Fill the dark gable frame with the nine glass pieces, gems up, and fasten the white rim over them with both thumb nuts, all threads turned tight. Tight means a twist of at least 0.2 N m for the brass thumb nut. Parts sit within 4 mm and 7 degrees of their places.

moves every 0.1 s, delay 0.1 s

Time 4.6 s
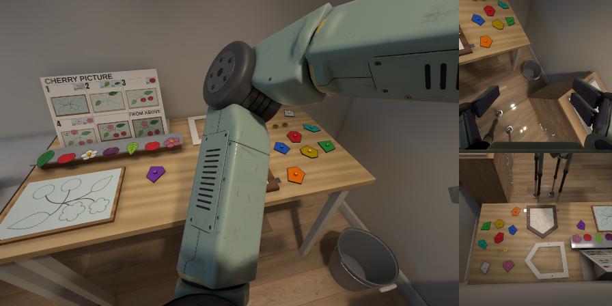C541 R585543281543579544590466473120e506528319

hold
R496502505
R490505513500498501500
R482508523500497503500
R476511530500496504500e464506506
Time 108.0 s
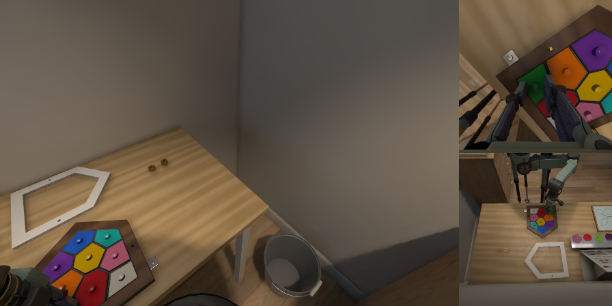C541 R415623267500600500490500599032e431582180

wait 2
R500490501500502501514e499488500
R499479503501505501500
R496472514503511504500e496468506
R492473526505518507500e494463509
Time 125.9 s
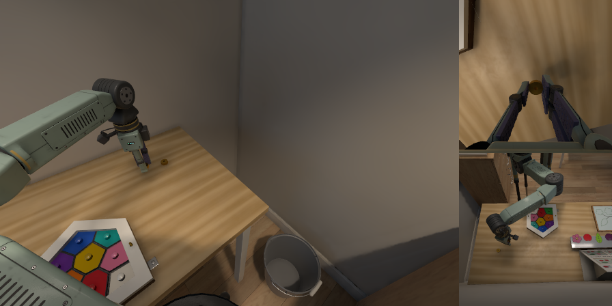C541 R430611361499600501463499593023e412553272

R508500442499484499500e493494446
R508500443499483499500e496495447
R508500441499483499500e500494445
R508500442499484499500
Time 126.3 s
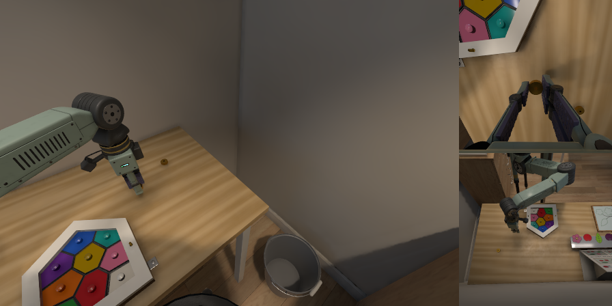C541 R433611337499600501443499582023e409549249

R508501443499485499500
R508501444499486499500
R507505452499489499500
R505510463499492499500
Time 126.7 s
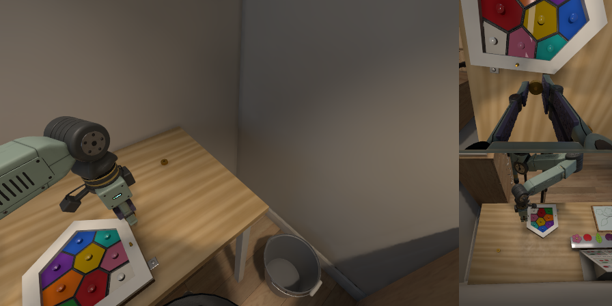C541 R436611313499600501427499568023e412546226

R503513479499495499500e504508481
R501513492
R500508499
R500503501
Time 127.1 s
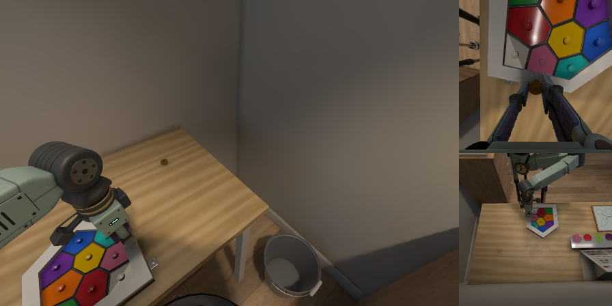C541 R438615303500600500421500562023e415548216

hold
R500500500
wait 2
R500501499500499500500
R499502499500498500500
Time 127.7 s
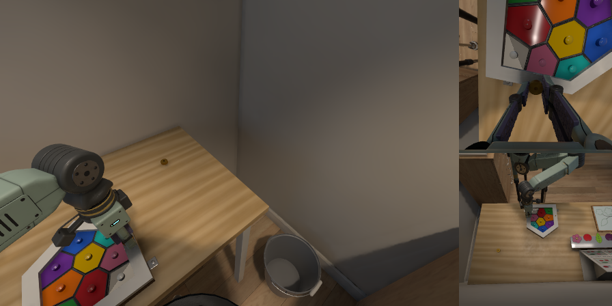C541 R438616303500600500421500562023e414549216

R499503499
R500504500
R500505500
R500506500
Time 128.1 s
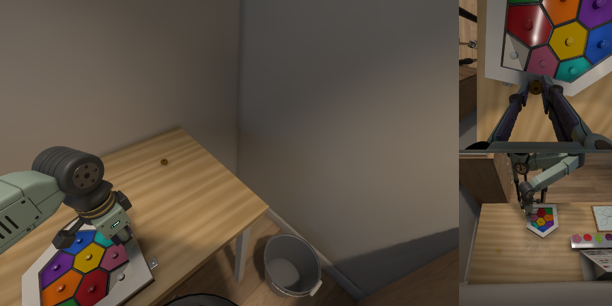C541 R437617303500600500420500560023e414549216

R500506500
R500504500500500501500
R500502500
hold
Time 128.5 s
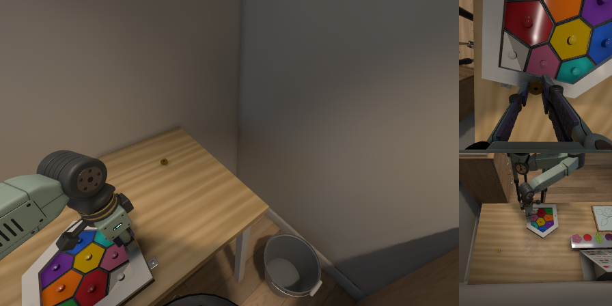C541 R437619303500600500420500560023e414550216

hold
R499501500500524500500
R499501500500549500500
R499501500500562500500
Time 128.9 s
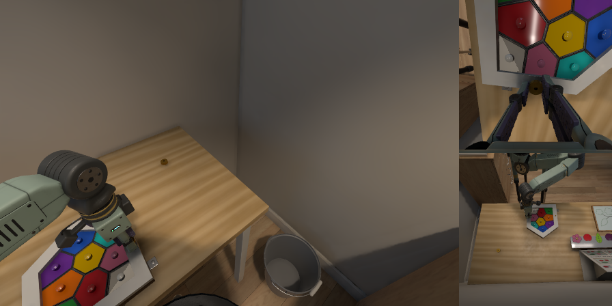C541 R437619303500600500436500576023e414551216

R499501500500561500500e492525502
R499501500500562500500
R499501500500563500500
R499501501500563500500
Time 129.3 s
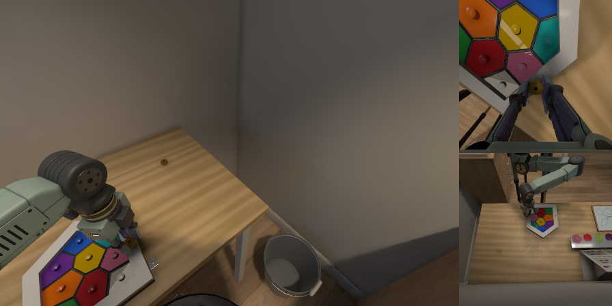C541 R437620303500600500518500598023e411560217

R499501501500562500500
R500501501500563500500e495523504
R500501501500562500500
R500501501500563500500
